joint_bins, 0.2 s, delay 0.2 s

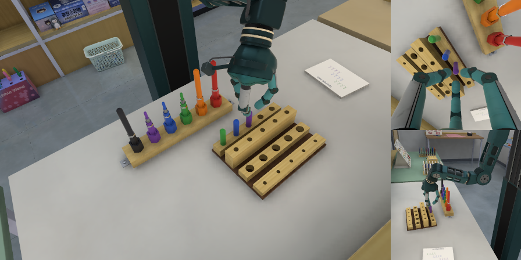R joints 5 7 100 -33 -83 -126, 448 -92 107, 0 0 -100, -47 88 0, 22, tips 0 -20 153, 17 10 153, -17 10 153. Torso joints 817. Camera 746 -411 546, -56 31 -77, 59 80 -11

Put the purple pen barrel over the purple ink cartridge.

128 127 120 127 136 133 36 128 130 128 127 128 128 129 127 128 128
